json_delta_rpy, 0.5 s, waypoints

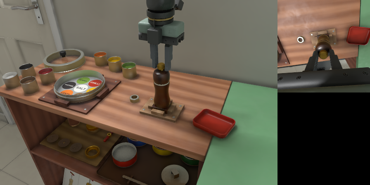R 568 -170 163, 0 0 -100, -7 -100 0, 29. Camera 23 -405 462, 72 42 -55, 46 -88 -7

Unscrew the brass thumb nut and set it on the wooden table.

{"arm": {"position": {"x": -0.6, "y": 0.8, "z": -0.9}, "rotation": {"roll": 0.0, "pitch": 0.0, "yaw": -20.6}}}
